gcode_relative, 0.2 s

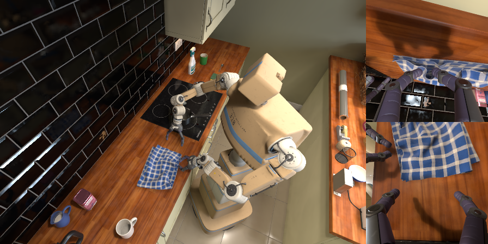R 376 -263 969, 27 40 -88, 63 -76 -15, 110, tips 0 -63 146, 0 63 147. L 391 -93 949, 52 -49 -70, 56 81 -16, 17, tips 0 17 146, 0 -17 146. Camera 625 515 2165, -24 -60 -77, -94 34 3

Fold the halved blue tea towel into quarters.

T1 G91 G1 X0.0 Y0.0 Z0.0 A0.0 B0.0 C0.0 S109.8
T2 G91 G1 X-12.3 Y0.8 Z9.4
